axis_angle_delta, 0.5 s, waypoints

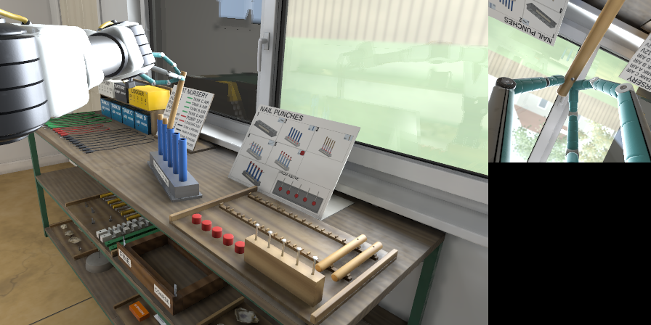R 891 -92 364, 69 -64 -33, 70 72 6, 11, tips 0 -15 197, 3 10 196, -4 10 196. Base. Camera -264 -519 509, 93 16 -34, 18 -98 4

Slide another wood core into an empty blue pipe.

position: -2.4 3.1 -0.7; rotation: -0.80 -0.60 0.00 14.0; gripper: 3.3; thumb: 0.0 3.1 -1.2; index: -2.7 -2.3 -1.8; middle: 2.7 -2.3 -1.7
base: 0.0 0.0 0.0
